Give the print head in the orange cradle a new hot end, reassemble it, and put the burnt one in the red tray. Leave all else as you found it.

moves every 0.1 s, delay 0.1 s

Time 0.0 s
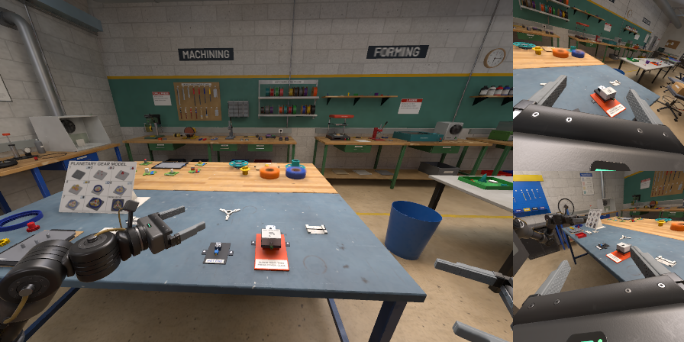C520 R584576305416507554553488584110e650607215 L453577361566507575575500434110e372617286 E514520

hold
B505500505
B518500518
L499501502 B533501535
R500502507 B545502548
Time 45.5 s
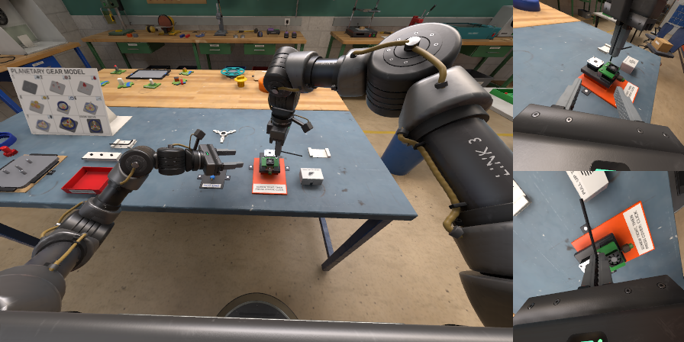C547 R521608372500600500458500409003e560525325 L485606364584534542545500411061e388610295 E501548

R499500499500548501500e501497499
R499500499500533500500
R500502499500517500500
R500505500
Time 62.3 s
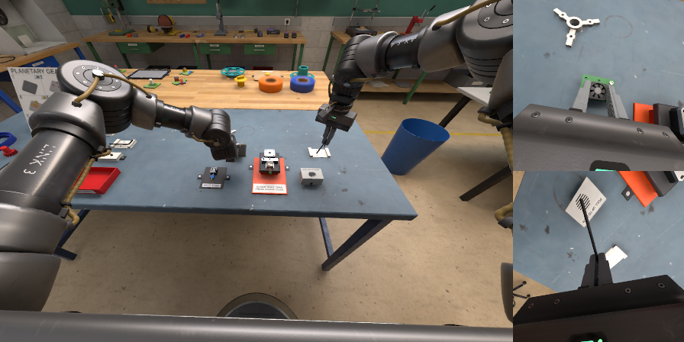C547 R565601378500600500420500559003e582509318 L478623392502570572600501496029e427537330 E501548

L501507499
L500509499
L500509500e503504501
L500507500
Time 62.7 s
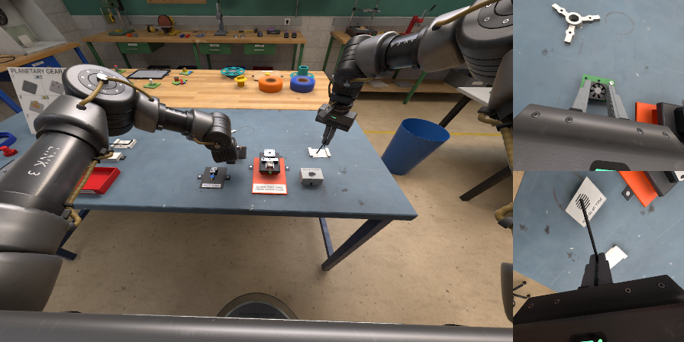C547 R565601378500600500420500559003e582509318 L478626392502570572600501496029e427539331 E501548

L500503500500500500513
hold
hold
L500500500
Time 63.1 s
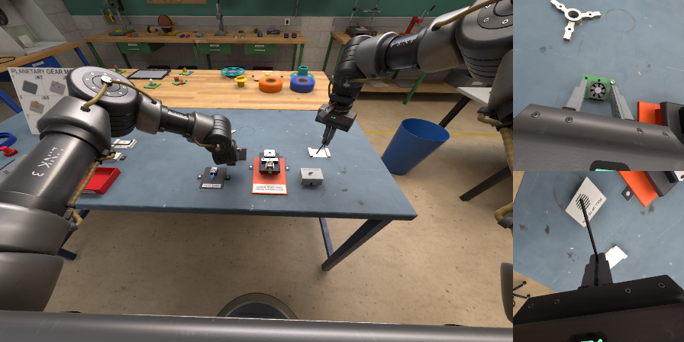C547 R565601378500600500420500559003e582509318 L478628392502570572600501496042e428540331 E501548

hold
hold
L500493497
L500486494
L500474488
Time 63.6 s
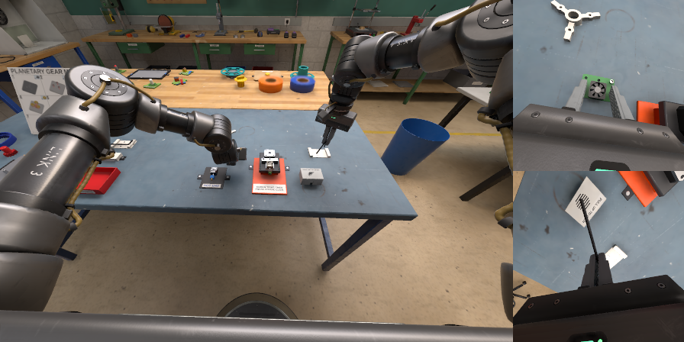C547 R565601378500600500420500559003e582509317 L478626391503570572600501496042e428539331 E501548

L502467483
L513464478
L525470474e525473495
L537478472e539477495
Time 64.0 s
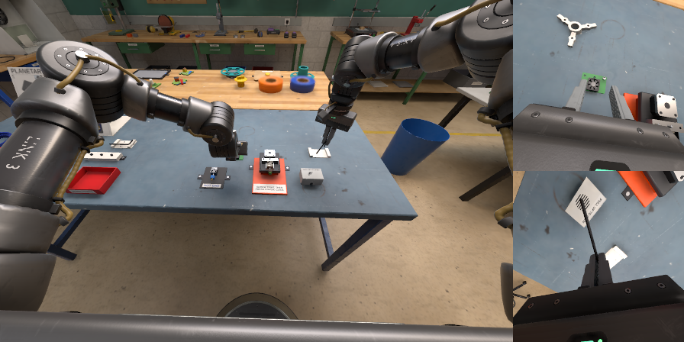C547 R566601378500600500420500559003e582509318 L482613384503569572600500496042e428530329 E501548

L543486472500500500506
L546492472
L545497472499499500512
L542501473e555492488
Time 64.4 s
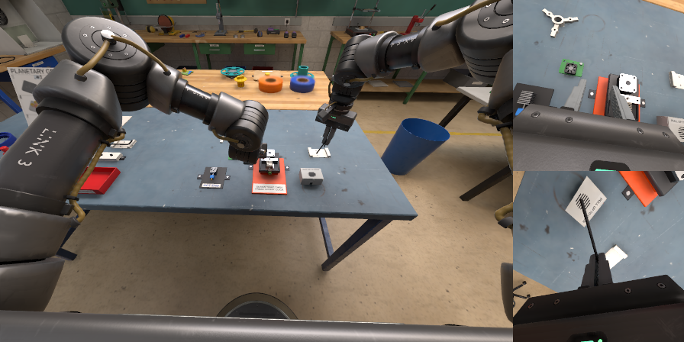C547 R565601378500600500420500559003e582509318 L499608372503570572600500496052e445524327 E501548

L537503476500499500500e552491485
L528503482e537495488
L518503488500499500500
L508502495
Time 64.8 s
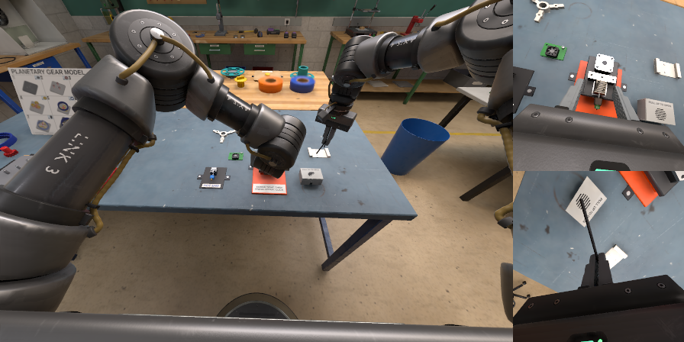C547 R565601379500600500420499559003e581509318 L512609364502570572600500497054e464522323 E501548

L502501498500500500503
hold
hold
hold
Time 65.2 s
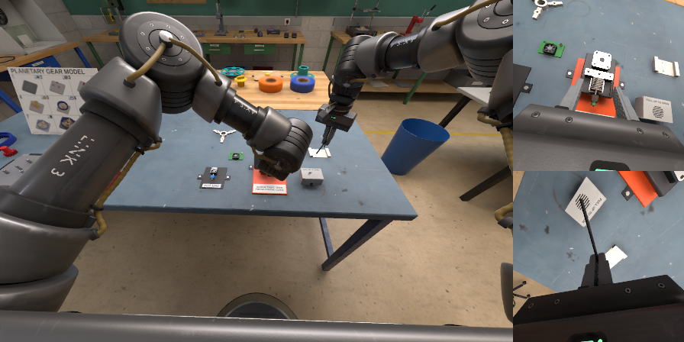C547 R565601378500600500420500559003e582509318 L514610362502570572600500497054e468522321 E501548

hold
hold
hold
hold
hold
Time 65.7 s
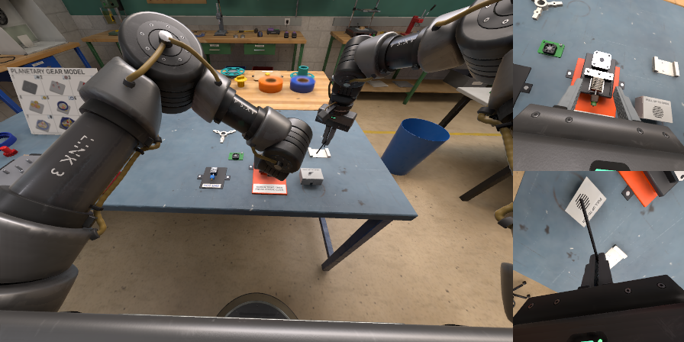C547 R565601378500600500420500559003e582509318 L514609362502570572600500497057e468522322 E501548

L500503503500500500493
L500507506500500500480
L500513509
L500515511
L500513509
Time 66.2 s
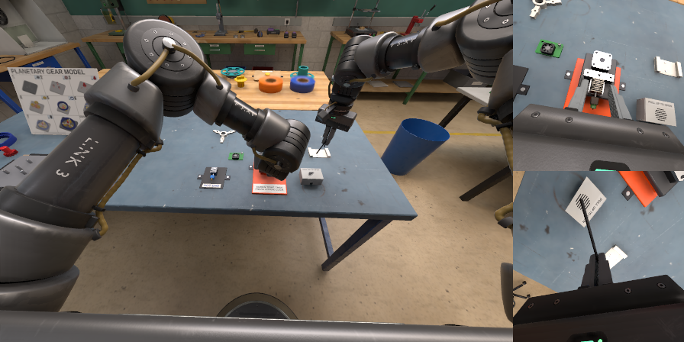C547 R565601378500600500420500559003e582509318 L514612365502570572600500497037e467525323 E501548

L500509506500500500494
L500506503
L500503502
hold
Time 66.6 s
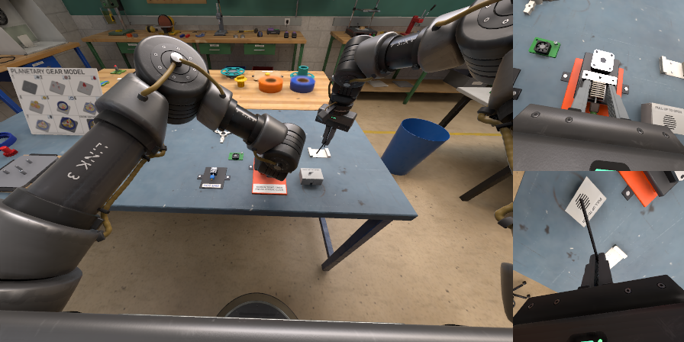C547 R565601378500600500420500559003e582509318 L514617368502570572600500497031e467528324 E501548

hold
L499500500500500499469
hold
L500500499500500500500
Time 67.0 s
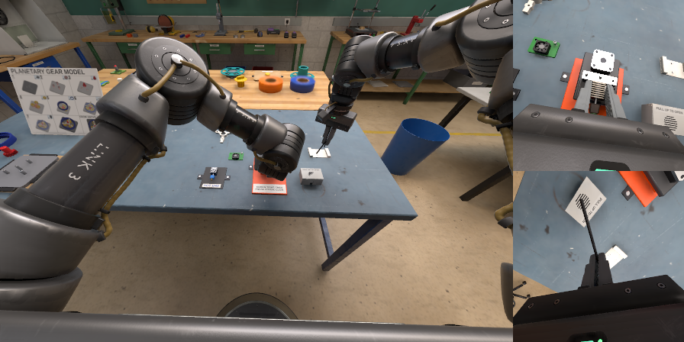C547 R565601378500600500420500559003e582509318 L514617368502570572600500497024e467529324 E501548

hold
hold
L500500500
hold
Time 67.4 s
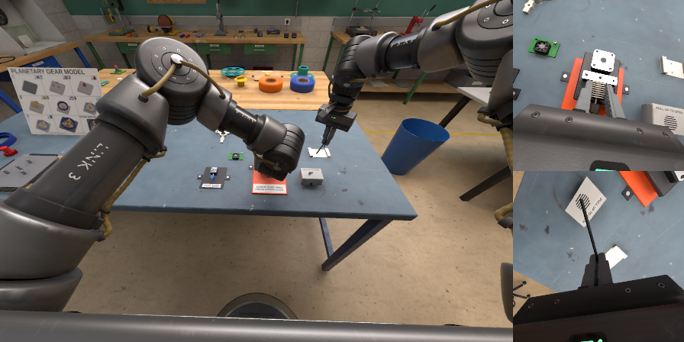C547 R565601378500600500420500559003e582509318 L514617368502570572600500497023e467529324 E501548

hold
L500498500
L500495500
L500491500
L499489500
L499485499
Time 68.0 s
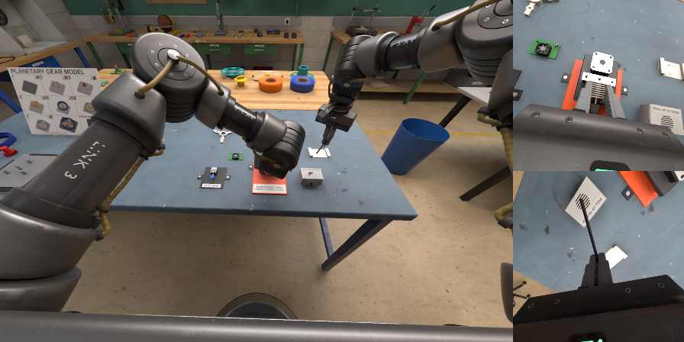C547 R565601378500600500420500559003e582509318 L514615368502570572600500497023e466527324 E501548

L498482500
L490483500500499500500
L477487499500498500500
L461492498500497500500e472486503
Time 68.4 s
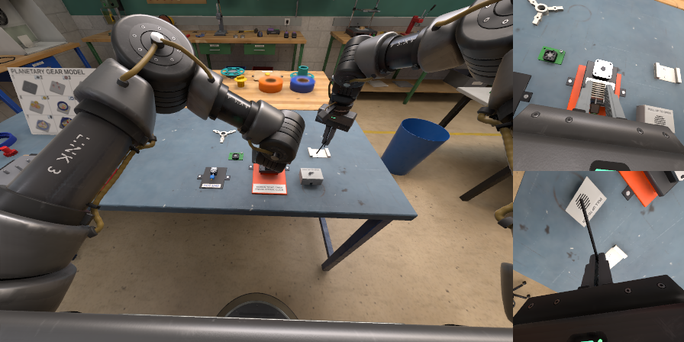C547 R565601378500600500420500559003e582509318 L511608368501570572600500498023e464523323 E501548

L449497498500496500500e464488504
L443500498500496500500e459491504
L441501498500496500500e455494504
L442500498499495500500e455494502
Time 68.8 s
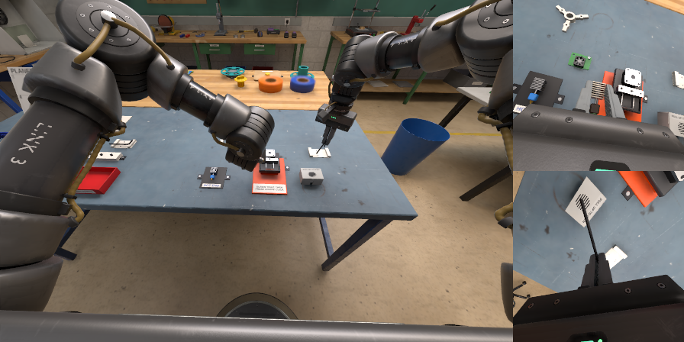C547 R565601378500600500420500559003e582509318 L491607367498570572600500503023e450518324 E501548

L442500498499495500500e455494499
L442500498500495501500e453497498
L442500497500496501500e450500496
L442500497500496500500e448499492
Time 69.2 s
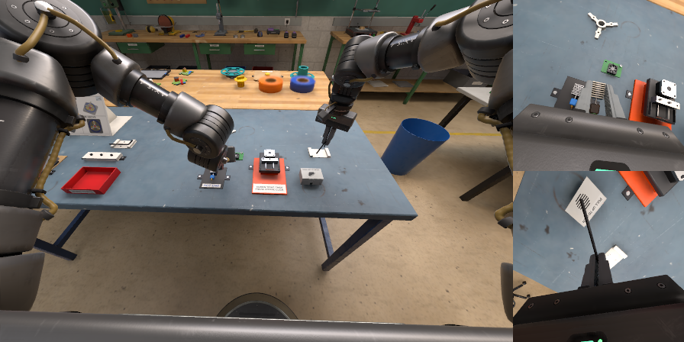C547 R565601378500600500420500559003e582509318 L467607366493570571600500510023e430516324 E501548

L441500498500495500500
L442500498500495500500
L442500498500495500500
L443500497500496501500
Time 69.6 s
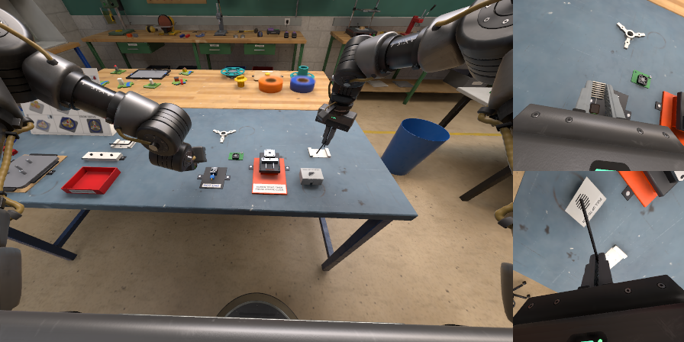C547 R565601378500600500420500559003e582509318 L442607365489570570599500516023e408517320 E501548

L442500497500496501500e435518472
L442500497500496500500
L442500498500495500500e436526461
L442499498500495500500e441528456
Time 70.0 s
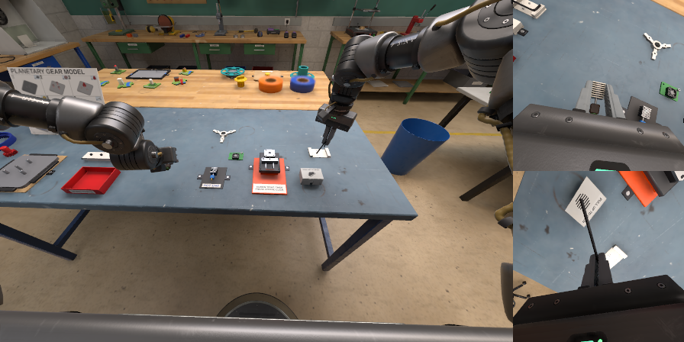C547 R565601378500600500420500559003e582509318 L419607364484570570598500522023e382523308 E501548

L442500497500495500500e448526453
L443500497501496500500e456522452
L443499498501496500500e462520451
L442499497500496500500e468519452
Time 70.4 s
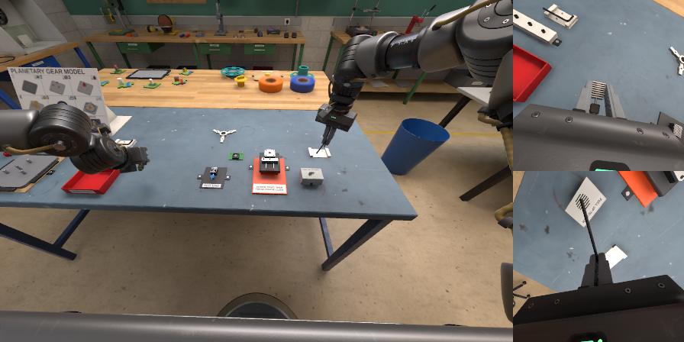C547 R565601378500600500420500559003e582509318 L395607363480570568596500528023e360534289 E501548

L442500497500496500500
L442499498501495501500
L442500498501495501500
L443500497500496500500
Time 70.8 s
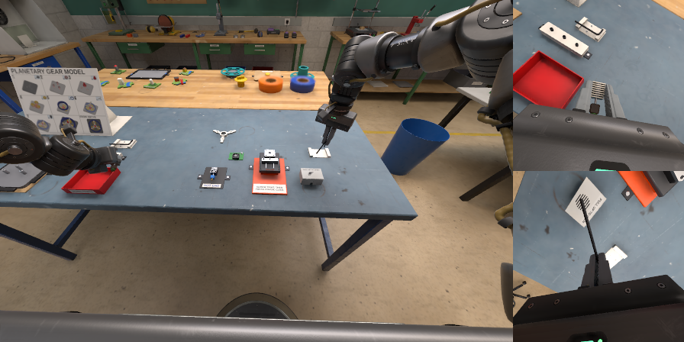C547 R565601378500600500420500559003e582509318 L371607362475570567594500534023e349542271 E501548

L444502497500496500500
L451510498500496500500
L460519498
L475521499
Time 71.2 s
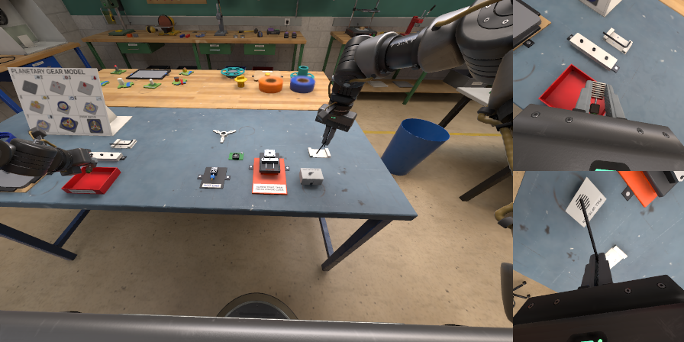C547 R565601379500600500420500559003e582509318 L349610361472570565592500539023e345548259 E501548

L487518499
L496510499
hold
hold
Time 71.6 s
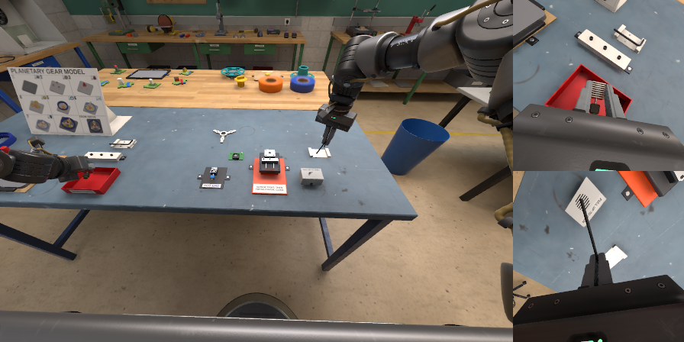C547 R565601378500600500420500559003e582509318 L343616360472570565592500539023e344551256 E501548

L501500500
hold
L501502500
L502506499
L503509499
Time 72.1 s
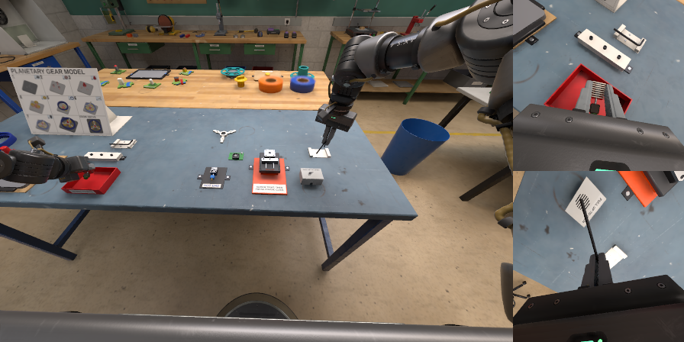C547 R565601378500600500420500559003e582509318 L343616360472570565592500540023e344551257 E501548

L504512499
L504512499
L504513498
L504512499
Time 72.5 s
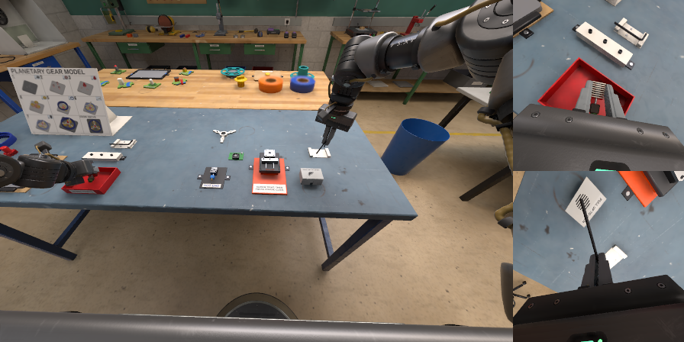C547 R565601378500600500420500559003e582509318 L345621360472570565592500540023e344551258 E501548

L503511499
L503508499
L501505499
L500502500500499500513
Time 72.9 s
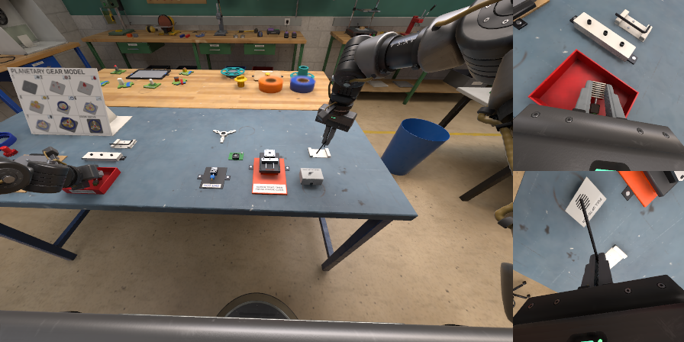C547 R565601378500600500420500559003e582509318 L346626359472570565592500539023e345552259 E501548

hold
L500502500500500500500
hold
hold
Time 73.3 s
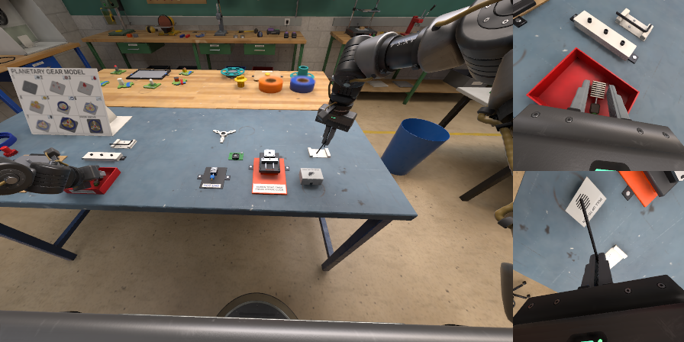C547 R565601378500600500420500559003e582509318 L346626360471570565592500540036e345552259 E501548

hold
hold
hold
hold
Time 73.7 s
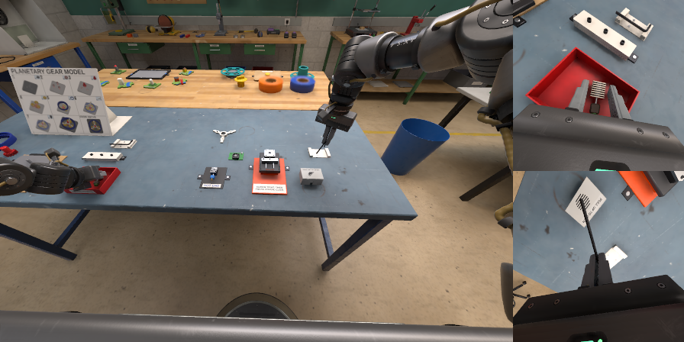C547 R565601378500600500420500559003e582509318 L346626360471570566592500540036e345552259 E501548

L500495500
L500488499
L500480499
L503475500500500500503
L520475501500502500500
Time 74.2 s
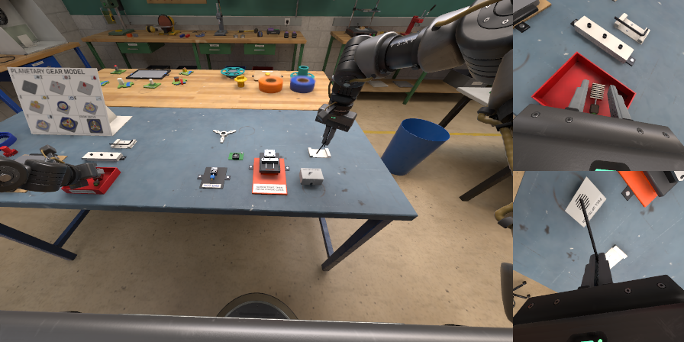C547 R565601378500600500420500559003e582509318 L346622359471570566592500540036e344552257 E501548

L538480501500504500500
L551488502500506500500
L557497502499506500503
L561502502499507500500
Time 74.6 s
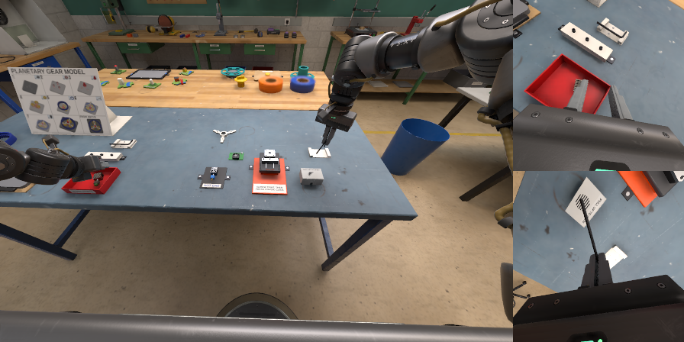C547 R565601378500600500420500559003e582509318 L359614360475570567594500535039e345549260 E501548

L561503502500507500503
L560503501500507500500
L560502501500507500500e520490542
L560502501500507500500e525487546
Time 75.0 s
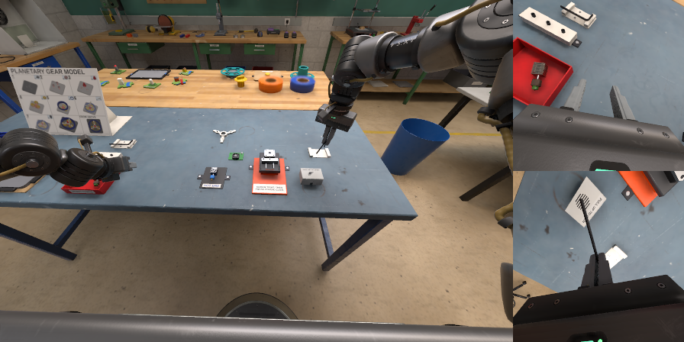C547 R565601378500600500420500559003e582509318 L384615361481570569597500526045e350547274 E501548

L560502501500507500504e530487548
L560502501500507500500e536488550
L561503501499507500500e542488550
L561503501499507500500e548487549
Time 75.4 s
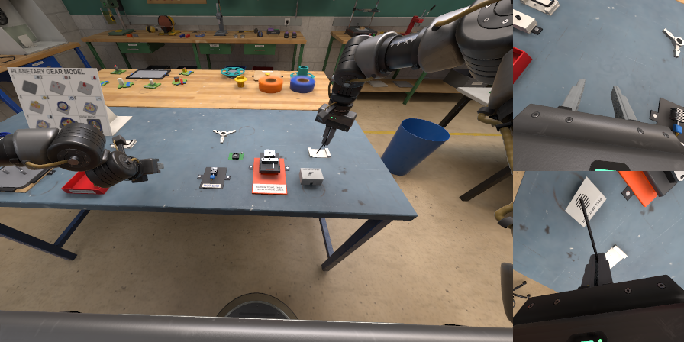C547 R565601378500600500420500559003e582509318 L409616361488569571599500516049e362541294 E501548

L560502501500506500505
L560502501500506500500
L560502501500507500500
L557502501500506500500
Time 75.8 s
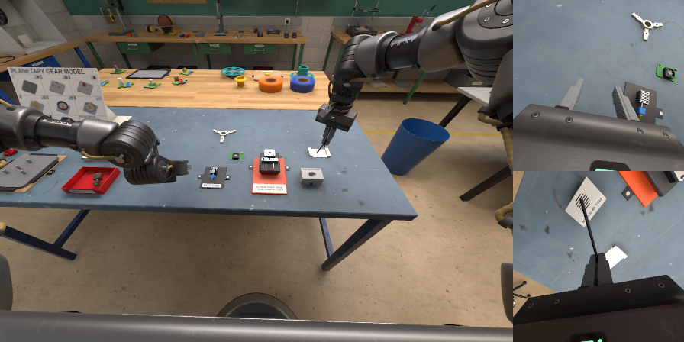C547 R565601378500600500420500559003e582509318 L434617362495570571600500507054e383537314 E501548

L553502500500506499500e556491525
L541501500500505499500e543490516
L526500500500503500503
L513500500
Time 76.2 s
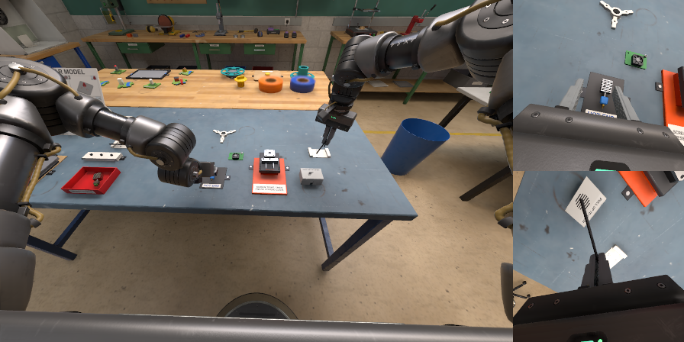C547 R565601378500600500420500559003e582509317 L455618362501570572600500499054e404534324 E501548

hold
hold
hold
hold
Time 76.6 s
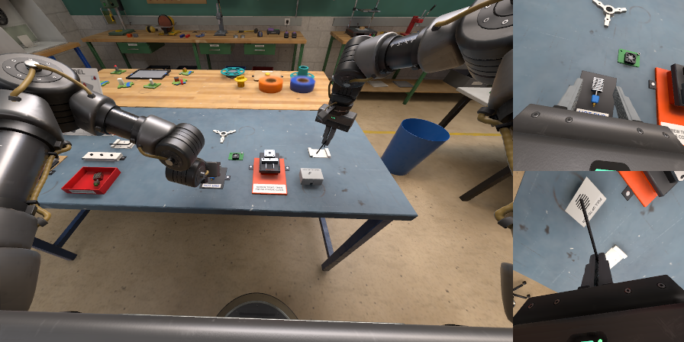C547 R565601378500600500420500559003e582509318 L458618362502570572600500498057e409534326 E501548

hold
hold
hold
L500504502500500500493
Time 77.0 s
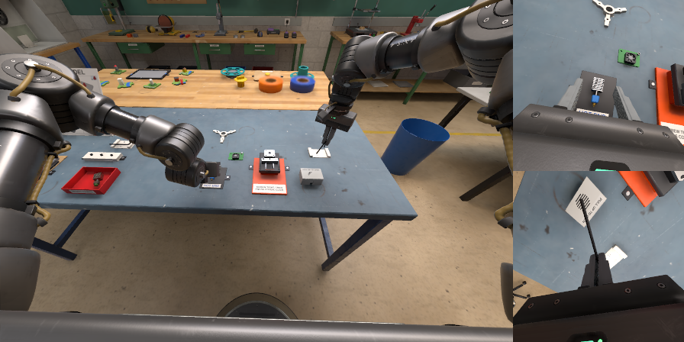C547 R565601378500600500420500559003e582509318 L458618362502570571600500498057e408534326 E501548

L500509505500500500481
L501514508
L502516510500501500482
L502515509
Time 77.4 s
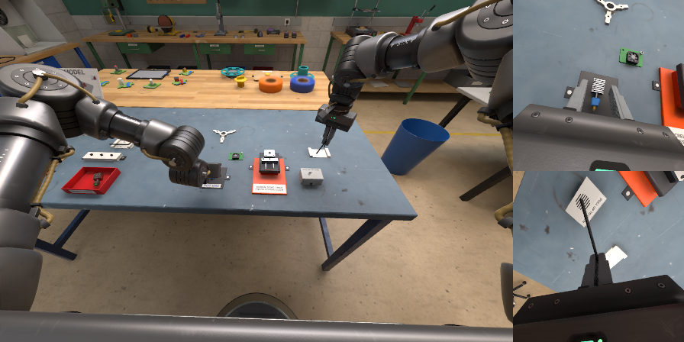C547 R565601378500600500420500559003e582509318 L458622365502570571600500498037e407537326 E501548

L500511506500500500495
L500506503
L500503501
hold
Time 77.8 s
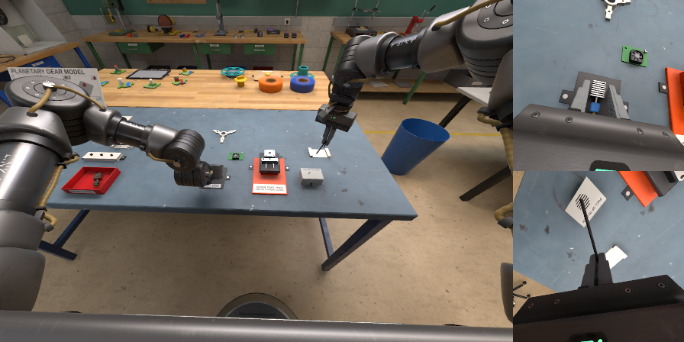C547 R565601378500600500420500559003e582509318 L459626367502570571600500497032e406542326 E501548

L500500500
L500500500
L500500500500500500469
hold
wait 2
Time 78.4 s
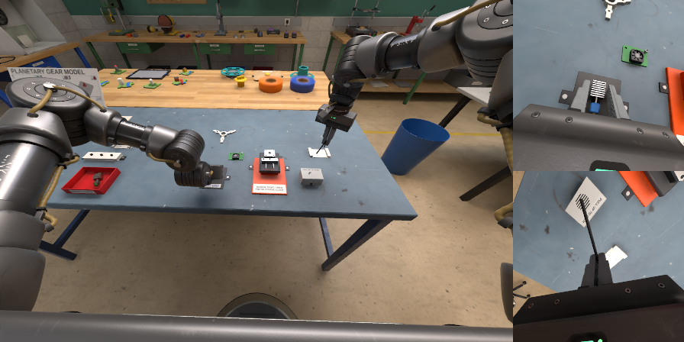C547 R565601378500600500420500559003e582509318 L459626367502570571600500497029e406543326 E501548

hold
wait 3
L500496500
L500491500
L503484500
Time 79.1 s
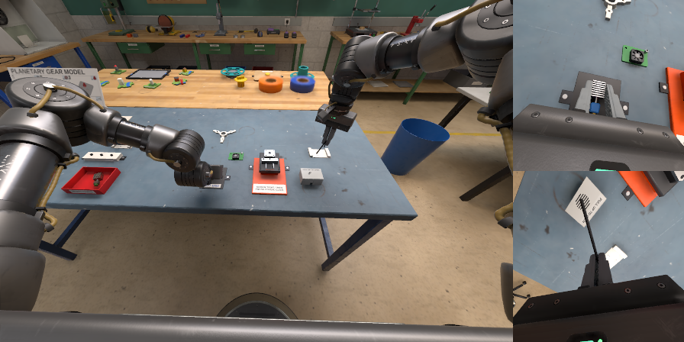C547 R565601378500600500420500559003e582509318 L459626367502570571600500497023e406542326 E501548

L507477499
L516468499
L526464500e532460500
L540472500500500500500e551461502
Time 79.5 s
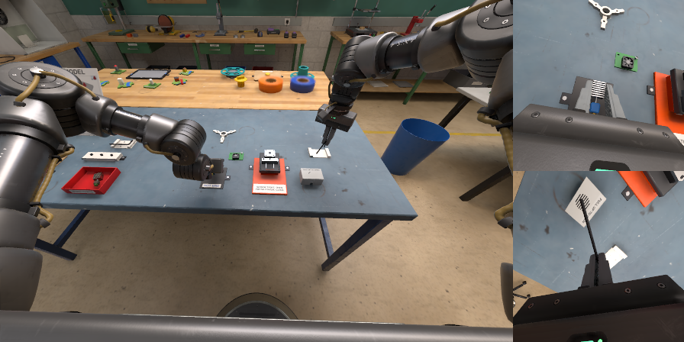C547 R565601378500600500420500559003e582509318 L462617367502570571600500497023e409535326 E501548

L551483499e561473503
L557493499e569479500
L558497499e568486497
L557499499e561496496
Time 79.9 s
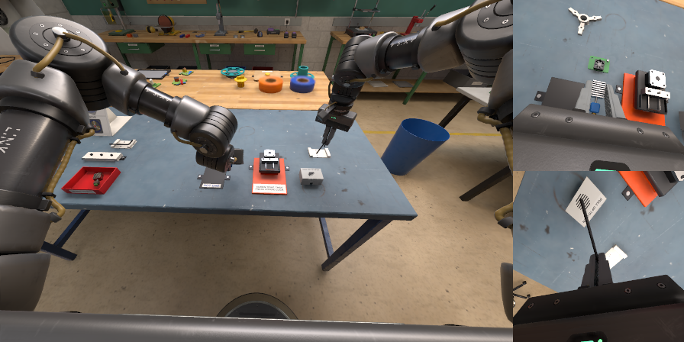C547 R565601378500600500420500559003e582509318 L481609367502570571600500497023e433522327 E501548

L557500498
L554501499500500500500
L549501499
L534505499
